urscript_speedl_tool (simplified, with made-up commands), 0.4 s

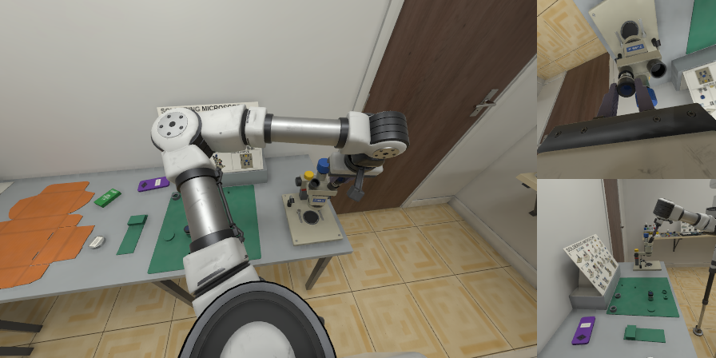R 207 373 366, 3 91 42, -100 0 6, 29. Base. Camera 677, 0 72 70, 100 0 0

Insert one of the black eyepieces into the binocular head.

speedl(in_tool([0.000, -0.001, 0.002, 0.00, 0.00, 0.00]), a=5)
rq_move(252)
set_base([0.000, 0.000, 0.000])
